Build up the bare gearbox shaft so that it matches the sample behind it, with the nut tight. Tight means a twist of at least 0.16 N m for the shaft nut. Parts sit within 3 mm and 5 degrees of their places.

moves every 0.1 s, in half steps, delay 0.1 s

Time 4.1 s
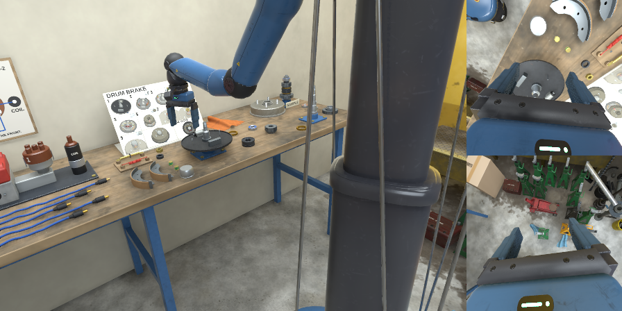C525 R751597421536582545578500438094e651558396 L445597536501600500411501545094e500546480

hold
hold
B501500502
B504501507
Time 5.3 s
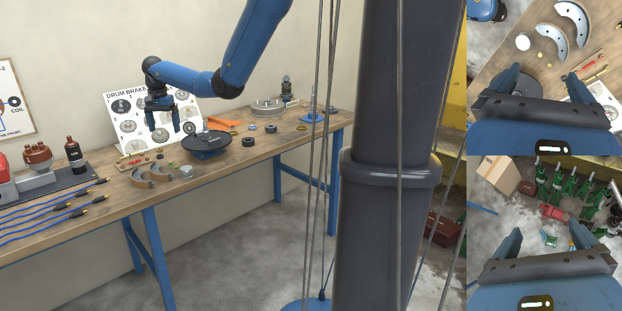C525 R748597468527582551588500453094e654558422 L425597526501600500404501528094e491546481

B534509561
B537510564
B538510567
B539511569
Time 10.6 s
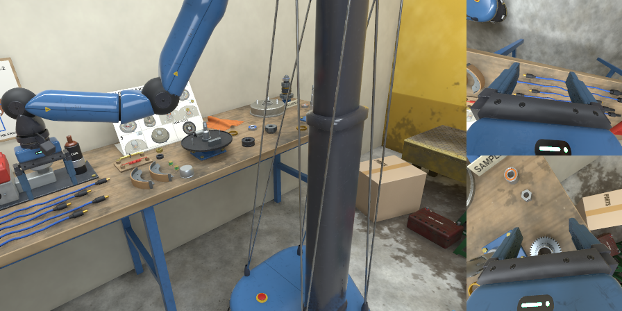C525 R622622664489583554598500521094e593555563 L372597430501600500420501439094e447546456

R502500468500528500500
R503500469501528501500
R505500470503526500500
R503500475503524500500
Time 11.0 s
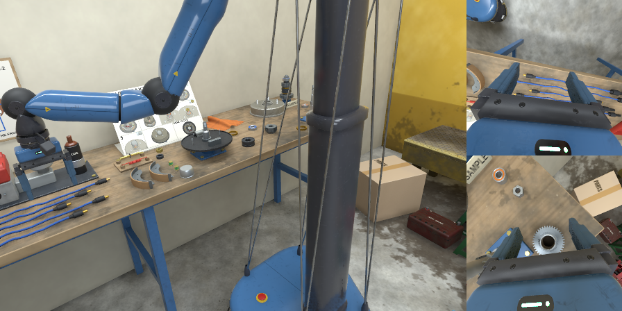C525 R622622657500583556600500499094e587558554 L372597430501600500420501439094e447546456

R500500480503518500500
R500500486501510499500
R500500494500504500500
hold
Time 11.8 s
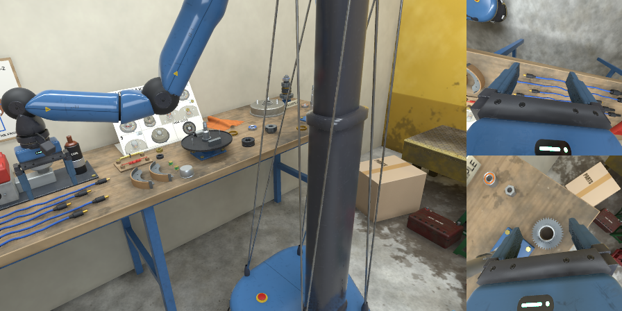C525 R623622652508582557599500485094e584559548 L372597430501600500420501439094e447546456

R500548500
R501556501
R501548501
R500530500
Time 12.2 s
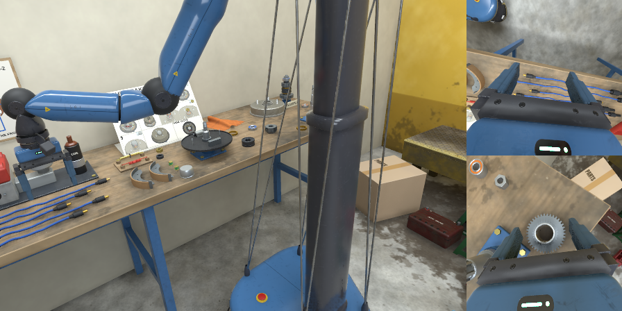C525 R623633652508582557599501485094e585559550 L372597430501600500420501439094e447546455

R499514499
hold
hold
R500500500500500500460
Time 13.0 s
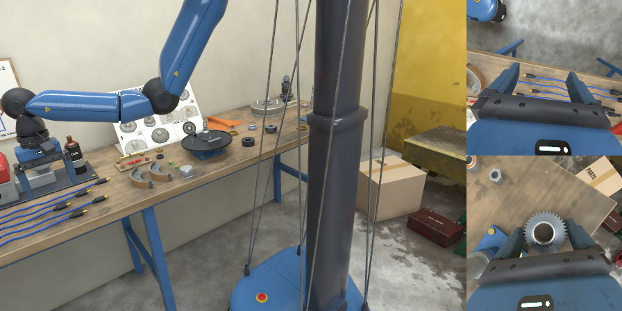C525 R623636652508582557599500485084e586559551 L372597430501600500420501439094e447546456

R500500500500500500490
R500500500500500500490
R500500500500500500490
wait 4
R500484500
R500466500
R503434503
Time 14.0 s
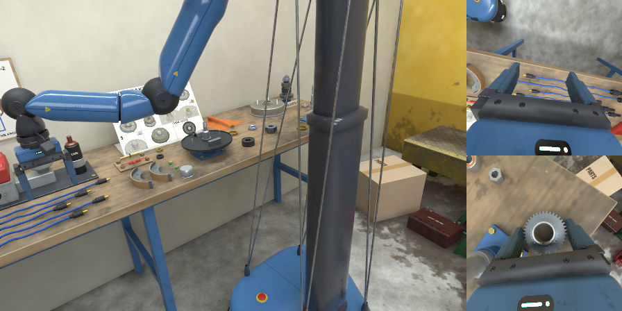C525 R622636652508582556599501485083e586559551 L372597430501600500420501439094e447546455

R501408499
R500390500
R500386500
R501388501
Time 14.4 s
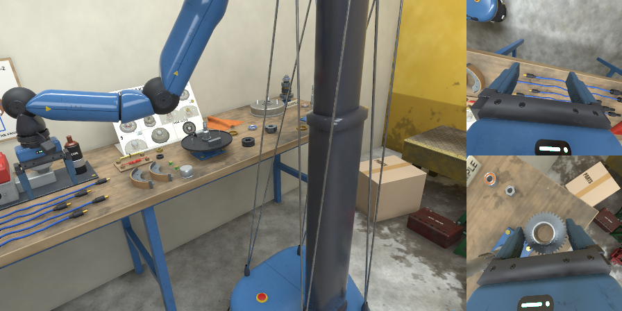C525 R623618652508582556599501485083e584560547 L372597430500600500420501439094e447546456

R500388503
R493388501500494500500
R482396498499484499500
R455432494496464499500
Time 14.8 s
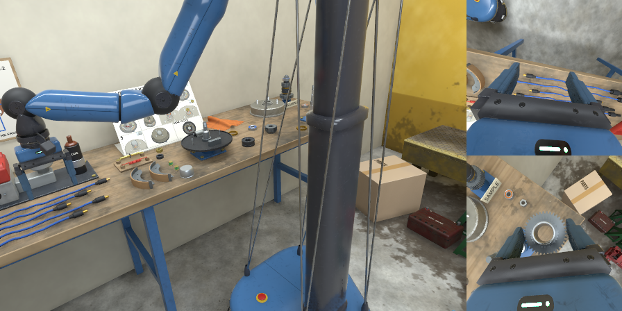C525 R622595652507582556599500487083e584559547 L372597430500600500420501439094e447546456

R427468487493444498500
R414486486496436501500
R414492486500434503500
R418496487506436503500
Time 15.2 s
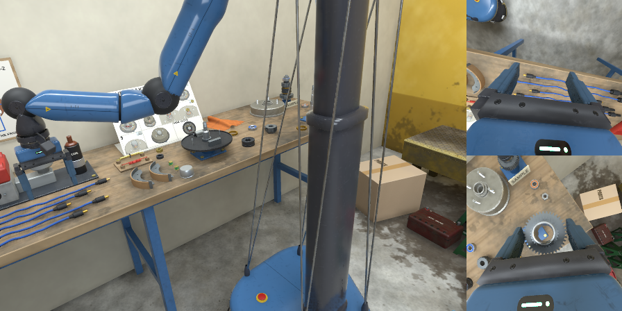C525 R608586650488585552597500523083e585559549 L372597430501600500420501439094e447546456

R427498487507442504500
R451506489506460503500
R472514494506478503500
R489510497504490501500
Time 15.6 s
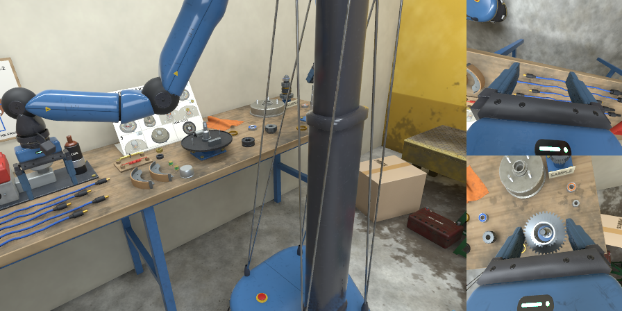C525 R593587647466583545580501559083e584559549 L372597430501600500420501439094e447546456

R499500499
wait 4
R500494497
hold
R500494497
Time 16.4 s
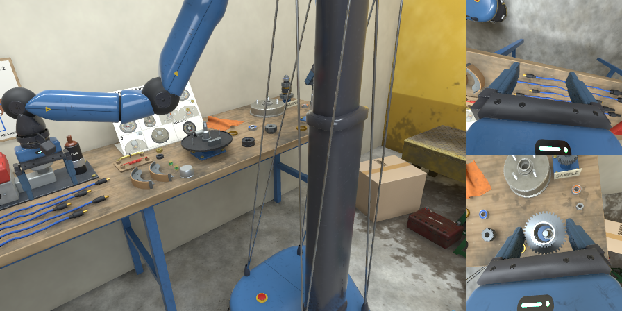C525 R592589647464582545578500563083e584559549 L372597430501600500420501439094e447546456

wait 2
R500508497
R500522497
R500540497
R500552497
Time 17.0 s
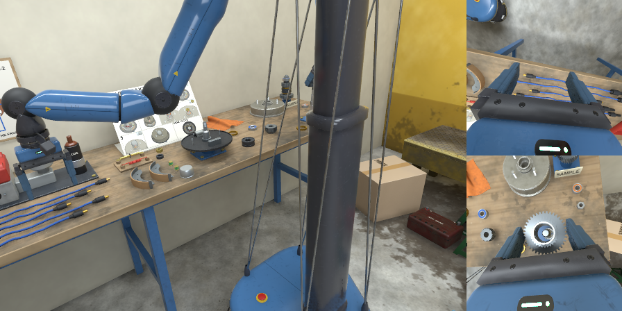C525 R591591647464582545578500563083e584559548 L372597430501600500420501439094e447546456

R500556497
R501556499
R501558499
R500556497
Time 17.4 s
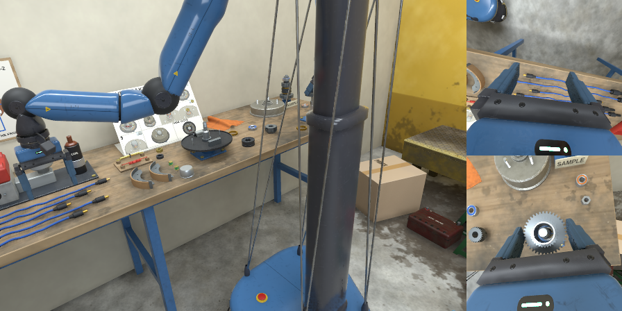C525 R591605647464582545578500563083e583560546 L372597430501600500420501439094e447546456

R500542497
R501530499
R501524499
R500524497
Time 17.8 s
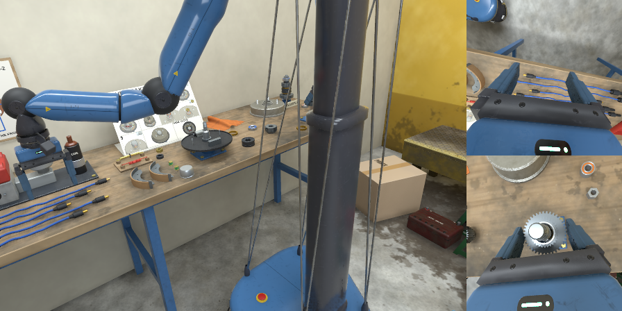C525 R591616647464582545578500563083e583560547 L372597430501600500420501439094e447546456

R501522499
R501520499
R501516499
R500514497
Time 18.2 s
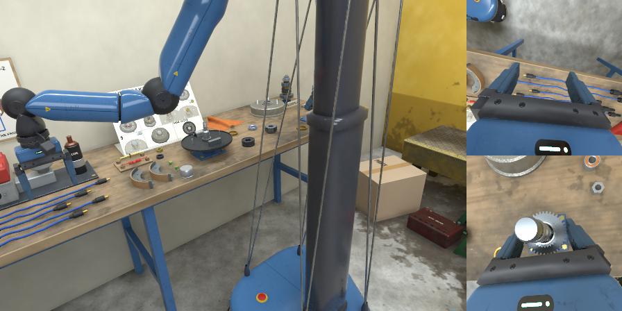C525 R591622647464582545578500563083e583559547 L372597430501600500420501439094e447546456

hold
hold
hold
R499500499500500500510
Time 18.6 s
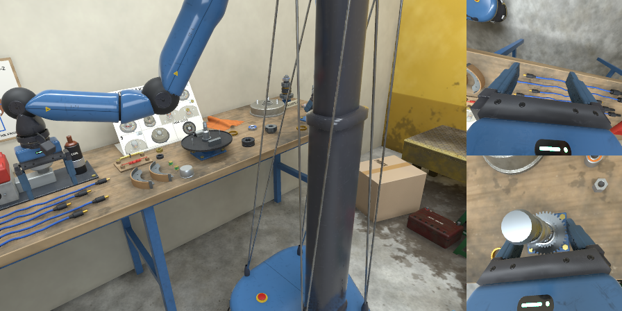C525 R591624647464582545578500563083e584559548 L372597430501600500420501439094e447546456

hold
hold
hold
hold
hold
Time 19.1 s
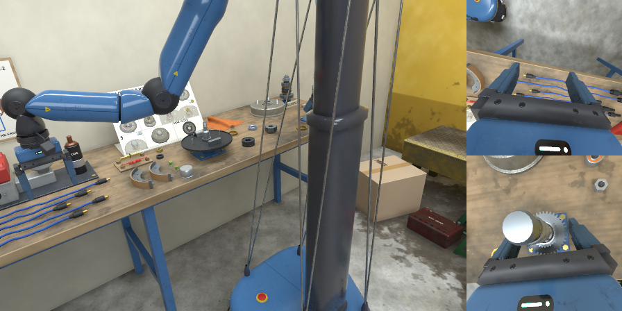C525 R591624647464582545578500563093e584559548 L372597430501600500420501439094e447546456

R500496500
R501484499
R503468497
R504442496
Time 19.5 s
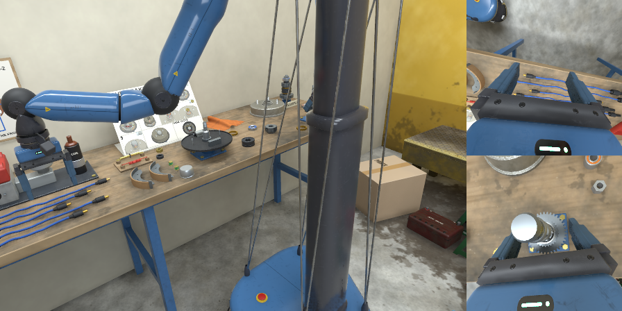C525 R591622647464582545578500563093e583559548 L372597430501600500420501439094e447546456

R504420496
R504408496
R503406494
R502404490499496501500
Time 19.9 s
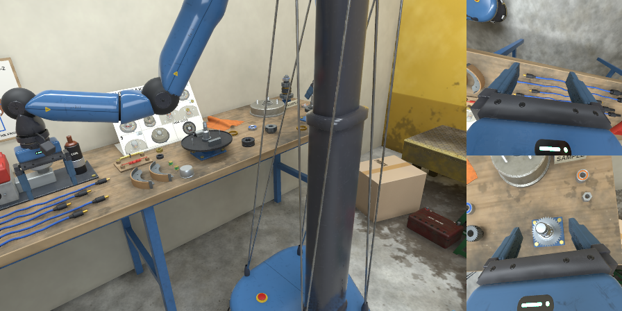C525 R592604646464582545578500563093e583560546 L372597430501600500420501439094e447546456

R496408484499492499473
R474430461497472497500
R452460436496452496500
R440496421494440497500
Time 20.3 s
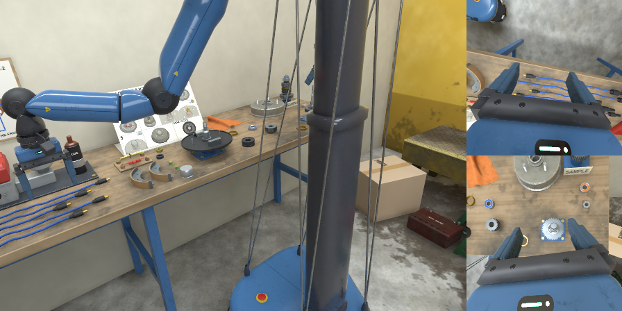C525 R589587639460583538568499574084e583560546 L372597430500600500420501439094e447546456

R438526421496438499500
R447558434499448501500
R460584447499460504500
R471596461500470506500
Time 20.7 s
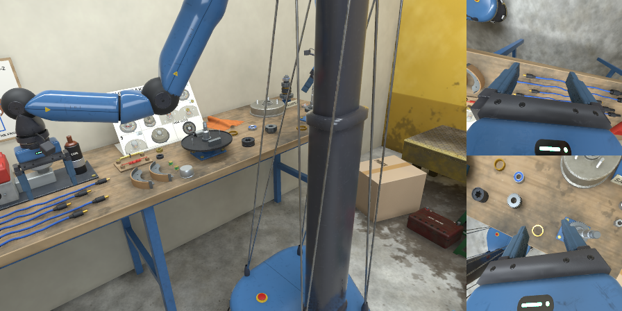C525 R576595623449584518533500594066e580560540 L372597430501600500420501439094e447546456

R478598471501476504500
R481596474500480503500
R483588477500484503500
R486564483501488501500
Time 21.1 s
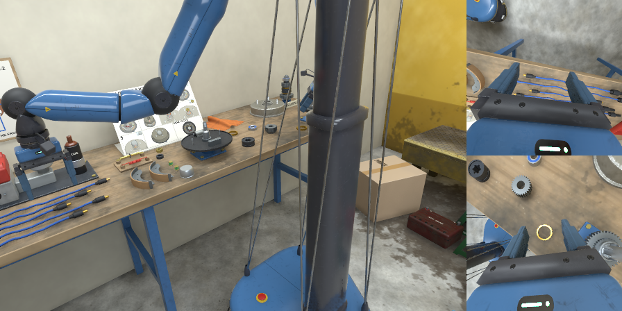C525 R571616617444582508515501599066e579560537 L372597430501600500420501439094e447546456

R492540489501492501500
R497520494
hold
hold
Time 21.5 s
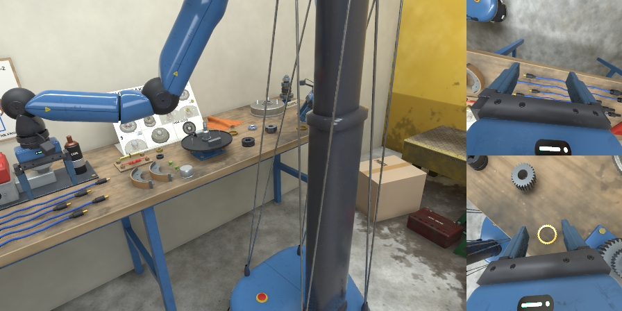C525 R570624615443582506510500599066e579560537 L372597430501600500420501439094e447546456

hold
R499512499
R500526500
R500540500
R500548500
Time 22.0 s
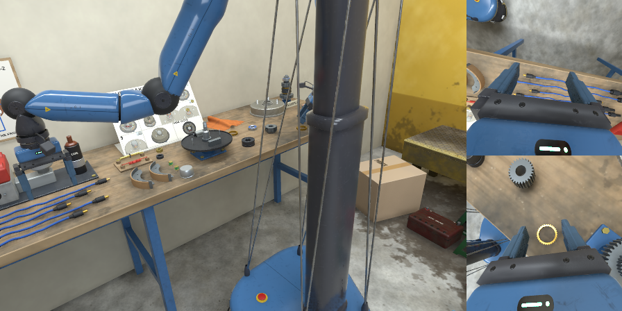C525 R570628615443582506510500599066e579560538 L372597430501600500420501439094e447546456

R500540500
R501526501501500499500
R503514500
hold
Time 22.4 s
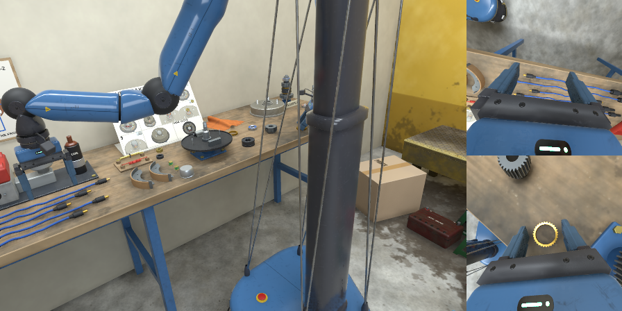C525 R570636615443582506510500599066e580560540 L372597430501600500420501439094e447546456

hold
R499498499500500500460
R500498500500500500460
R500500500500500500460
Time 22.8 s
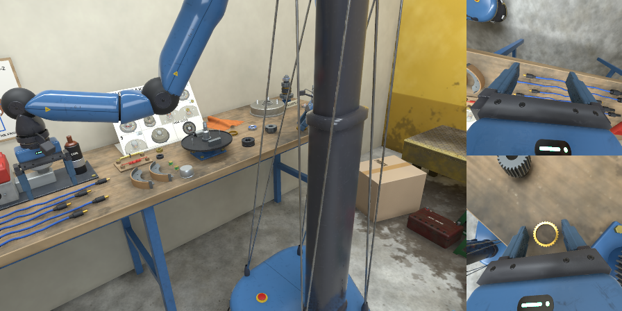C525 R570636615443582506510500599066e580560540 L372597430501600500420501439094e447546456

R500500500500500500460
R500500500500500500460
R500500500500500500490
R500498500500500500490
R500486500500500500490
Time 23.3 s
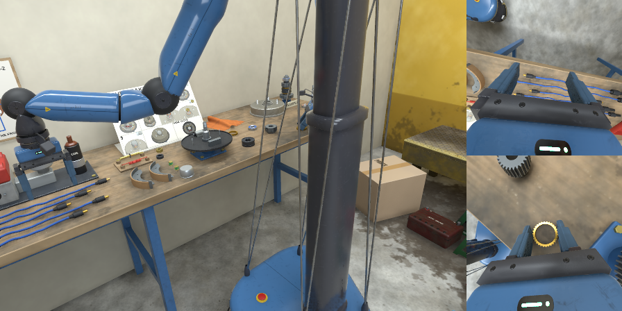C525 R570636615443582506510500599049e580560540 L372597430501600500420501439094e447546456

R500468500
R501444504500502500500
R506420509499504499500
R511408517499510499500
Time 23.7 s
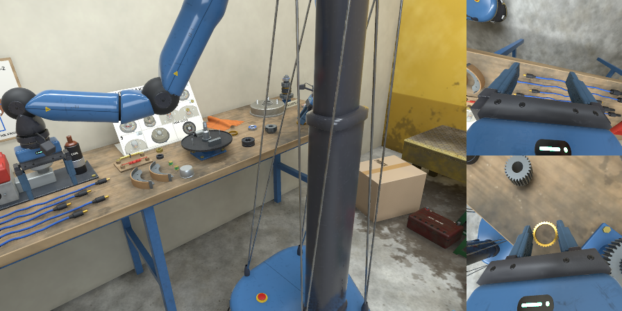C525 R570627616444582507512500599049e579560538 L372597430501600500420501439094e447546456

R515404524499516499500
R518402527499518499500
R518402527499518499500
R521402533499520499500
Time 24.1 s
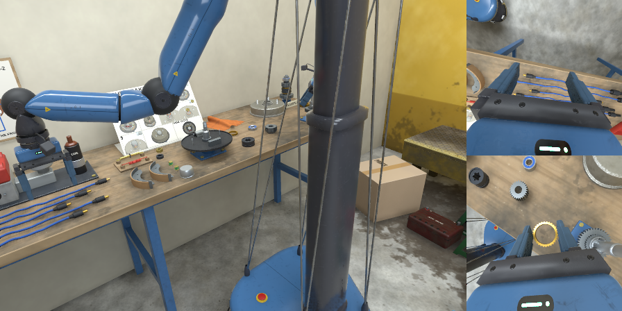C525 R574606621446583513523500597049e579560537 L372597430501600500420501439094e447546456

R523408539499522499500
R528428543499526499500
R530452546500530500500
R532472547503532500500
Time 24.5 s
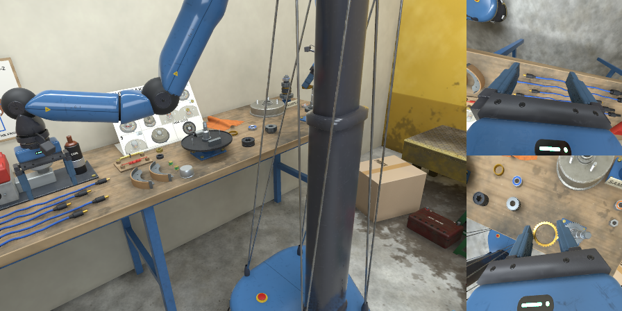C525 R579588629451584521541501591049e581560543 L372597430501600500420501439094e447546456

R530488549503530500500
R530498546501530501500
R530500546501530501500
R529502544503530503500
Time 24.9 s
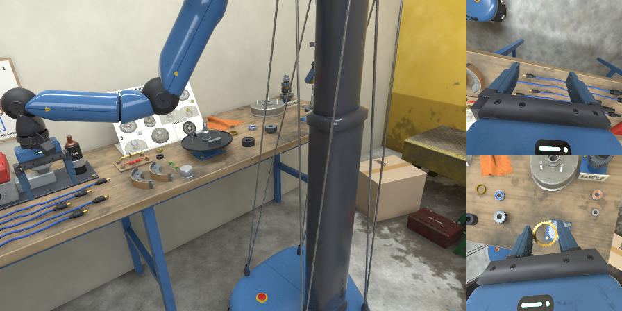C525 R586585639456584533561500579049e584559548 L372597430501600500420501439094e447546456

R526506539503526503500
R519512526504518501500
R510518513503510500500
R503514503
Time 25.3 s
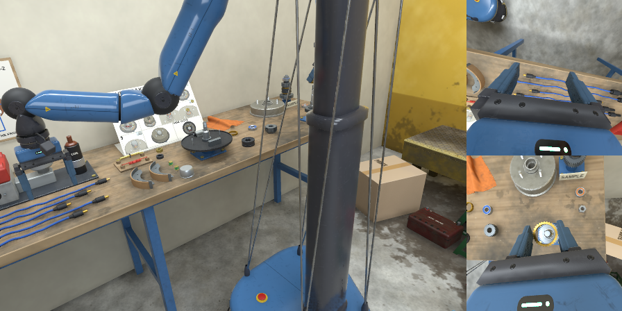C525 R591588647461582542573500568049e585559550 L372597430501600500420501439094e447546455

hold
R500500500
hold
hold
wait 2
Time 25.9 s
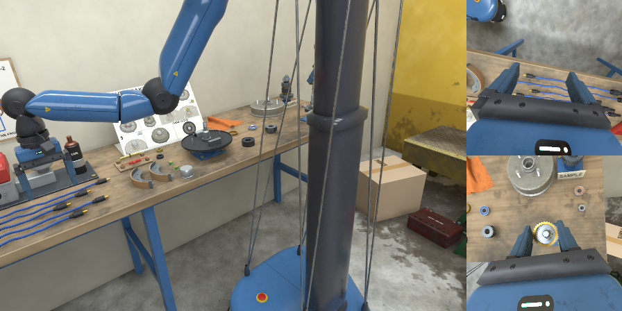C525 R591589647462582543574500567049e584559550 L372597430501600500420501439094e447546456

R500500500
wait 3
R500510500
R500526500
R500542500
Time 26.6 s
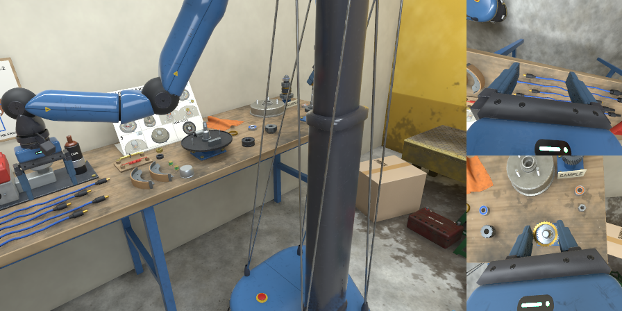C525 R591591647462582542574500567049e584559550 L372597430501600500420501439094e447546456

R500554500
R500560500
R501560499
R501560499
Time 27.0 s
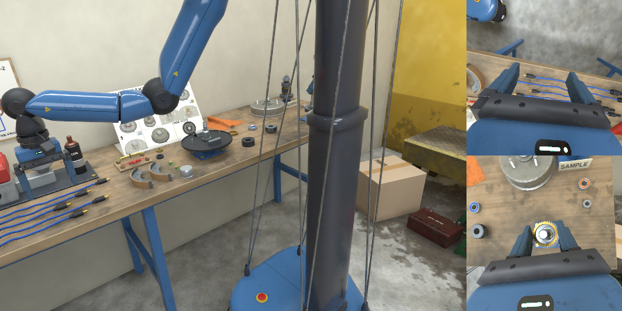C525 R591603647461582542574500567049e584559549 L372597430501600500420501439094e447546456

R501558499
R499548499
R500536500
R500524500
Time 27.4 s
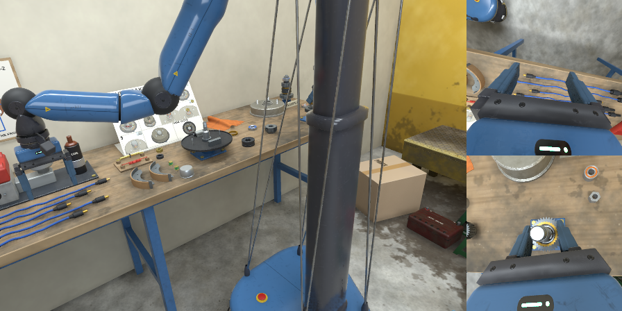C525 R591615647461582542574500567049e584559548 L372597430501600500420501439094e447546456

R501516499
R500508500
R500502500
hold
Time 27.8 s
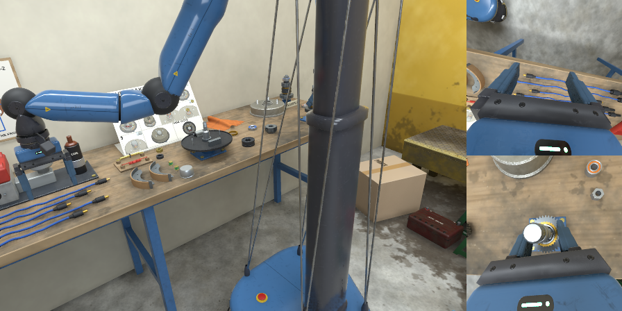C525 R591618647462582543574500567049e584559549 L372597430501600500420501439094e447546456

hold
R500500500500500500517
hold
hold
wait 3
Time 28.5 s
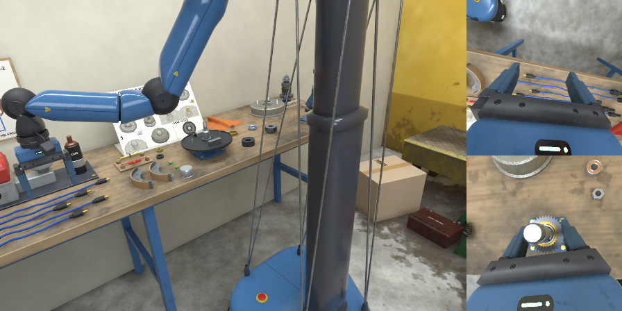C525 R591618647462582543574500567066e584559549 L372597430501600500420501439094e447546456

R501492499
R501478499
R503456497
R504434496
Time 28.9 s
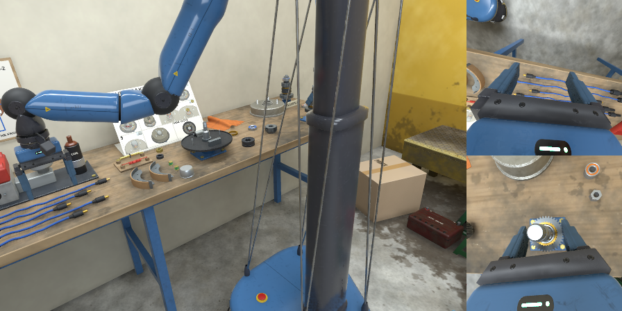C525 R591615647462582543574500567066e584559548 L372597430501600500420501439094e447546456

R504418493
R504410493
R494412491499498501510
R476422490499496501500
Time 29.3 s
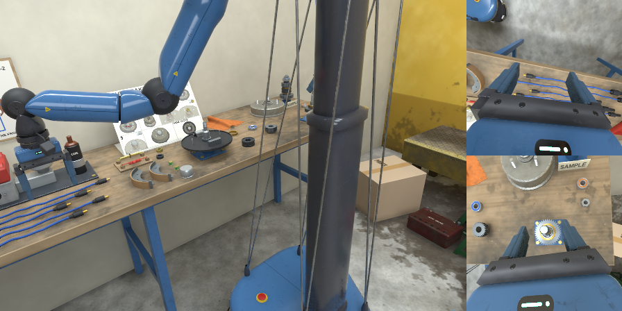C525 R592596645462582543574499567066e584559547 L372597430501600500420501439094e447546456

R448450486499492499500
R418490482499490499500
R404518479500488500500
R401526476500488500500
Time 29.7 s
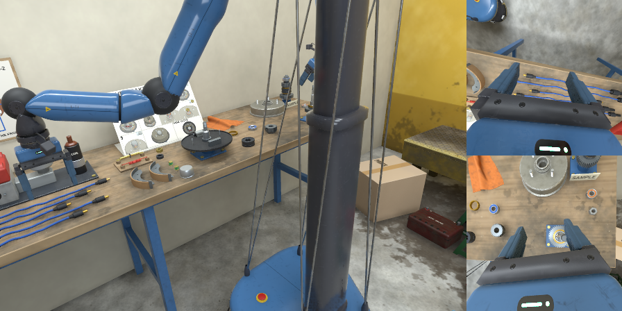C525 R578589642460583539570500572076e582560545 L372597430500600500420501439094e447546456

R403526472500488500500
R406526466500488500500
R407528462499488501500
R410528459499486501500
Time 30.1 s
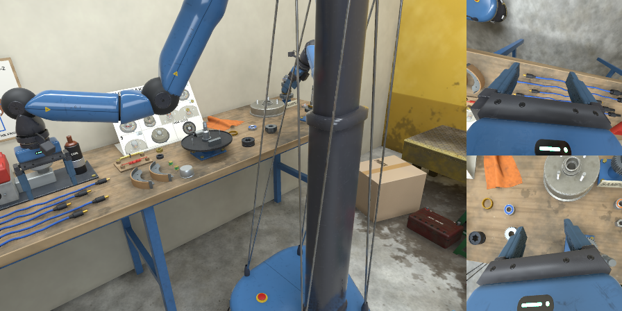C525 R557595636457583535563499578076e579560537 L372597430501600500420501439094e447546456

R413528453500486500500
R415528446501486501500
R419528439500488503500
R425528434499488501500
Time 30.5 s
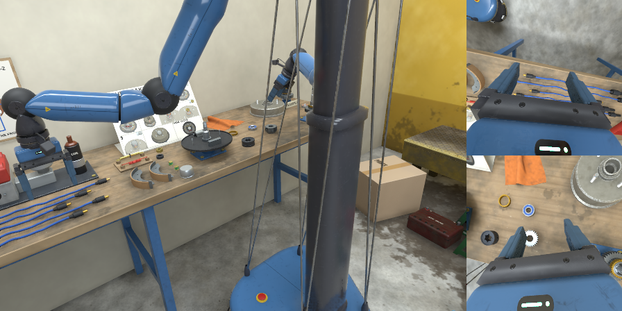C525 R537601625454583531555499584076e580560530 L372597430501600500420501439094e447546456

R429528430499486501500
R432530427500486503500
R435532424500486503500
R438534421501486501500
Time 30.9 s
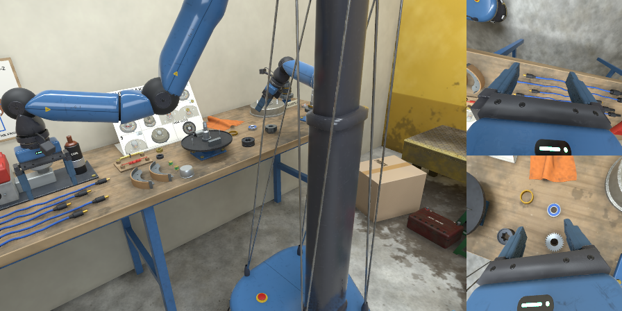C525 R522608609451583526546500589076e585559523 L372597430501600500420501439094e447546456

R442536420501486501500
R448540420500486503500
R455544421500486503500
R462546426500488503500
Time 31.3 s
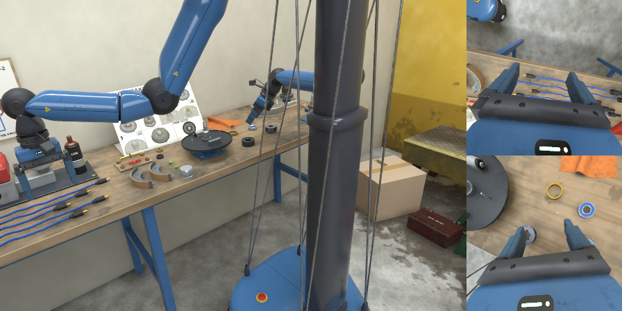C525 R509616592448583521537500593076e593558521 L372597430501600500420501439094e447546456

R473542437500490503500
R482530456
R489518474499496501500
hold
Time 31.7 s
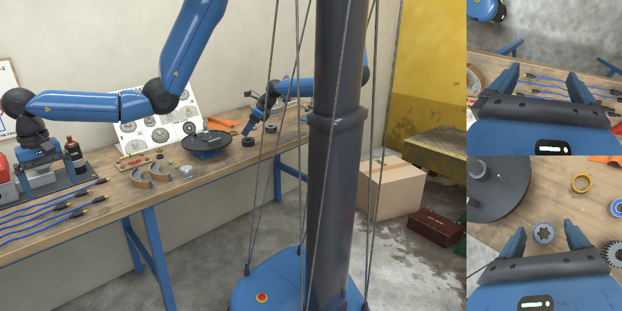C525 R503624580446582518532500595076e598557523 L372597430501600500420501439094e447546456

hold
hold
R500512500
R500524500
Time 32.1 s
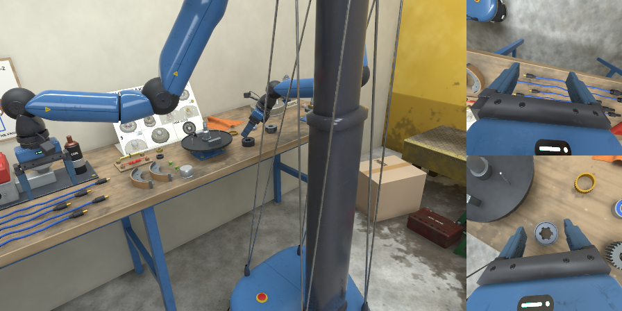C525 R503625579445582517531500595076e598557523 L372597430501600500420501439094e447546456

R500536500
R500544500
R500536500
R500524500
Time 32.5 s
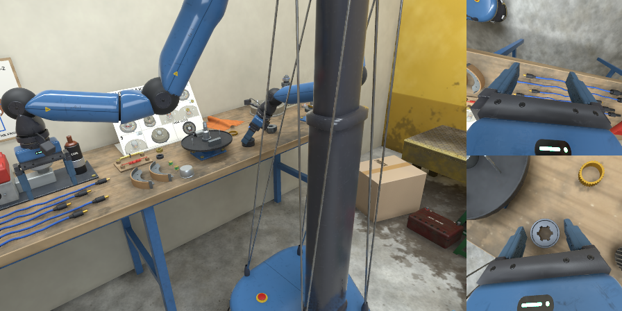C525 R503633579445582517531500595076e596558525 L372597430501600500420501439094e447546456

R500512500
hold
hold
R501500499500500500460
R500500500500500500460
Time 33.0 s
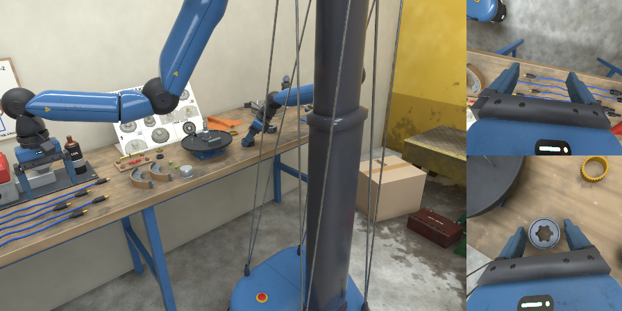C525 R503635579445582517531500595076e595558525 L372597430501600500420501439094e447546456

R500500500500500500460
R501500501500500500460
R501500501500500500460
R500500500500500500490
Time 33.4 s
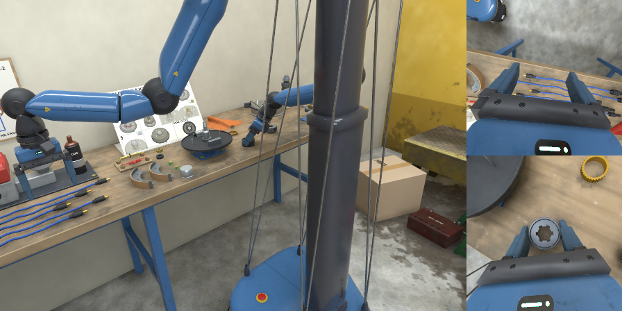C525 R503635579445582517531500595059e595558525 L372597430501600500420501439094e447546456

R500496500500500500490
R500484500500500500490
R500466503
R507444516500502500500
R515426533500506500500
